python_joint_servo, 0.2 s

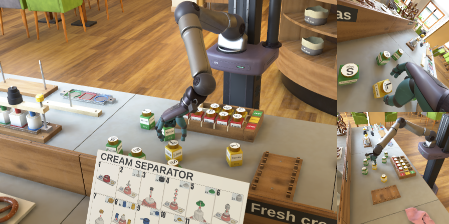R joints 9 68 46 67 96 -79 -61, 684 45 99, 0 0 -100, 37 -93 0, 58, tips 15 10 125, 24 83 126, 7 83 125, -10 40 66, -22 39 59. Torso joints 671. Base. Camera 1737 701 881, -74 -47 -48, -51 86 -5
arm.servo_j([0.160, 1.178, 0.807, 1.167, 1.674, -1.378, -1.069])
arm.gripper.move(0.058)
arm.move_thumb(0.015, 0.010, 0.125)
arm.move_index(0.024, 0.083, 0.126)
arm.move_middle(0.007, 0.083, 0.125)
arm.move_ring(-0.010, 0.040, 0.066)
arm.move_little(-0.022, 0.039, 0.059)
torso.move(0.671)
base.move(0.000, 0.000, 0.000)

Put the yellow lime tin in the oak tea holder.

arm.servo_j([0.160, 1.191, 0.805, 1.167, 1.670, -1.365, -1.060])
arm.gripper.move(0.051)
arm.move_thumb(0.015, 0.015, 0.125)
arm.move_index(0.024, 0.078, 0.126)
arm.move_middle(0.007, 0.078, 0.125)
arm.move_ring(-0.010, 0.040, 0.065)
